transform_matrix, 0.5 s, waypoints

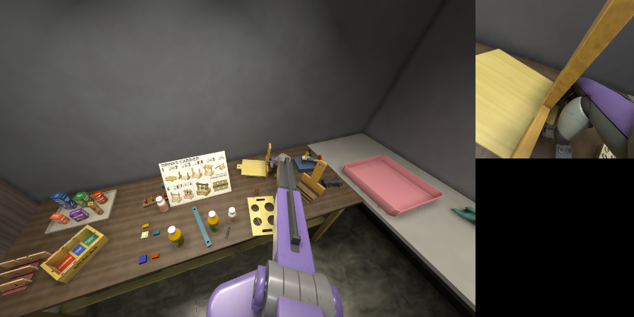R 764 -351 30, 8 19 -98, 93 -37 0, 20, tips 17 18 122, 17 73 123, 7 32 70, -8 28 65, -17 31 56. Base. Camera 36 143 897, 70 -23 -67, -31 -95 0
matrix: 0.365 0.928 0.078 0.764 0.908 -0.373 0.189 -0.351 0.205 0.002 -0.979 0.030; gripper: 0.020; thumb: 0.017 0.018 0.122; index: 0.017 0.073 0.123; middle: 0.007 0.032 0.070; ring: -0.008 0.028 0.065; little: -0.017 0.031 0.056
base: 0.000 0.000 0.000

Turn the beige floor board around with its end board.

matrix: 0.073 0.997 0.014 0.790 0.975 -0.074 0.210 -0.361 0.211 -0.001 -0.978 0.030; gripper: 0.005; thumb: 0.018 0.053 0.109; index: 0.021 0.036 0.111; ring: -0.008 0.028 0.064; little: -0.016 0.031 0.057
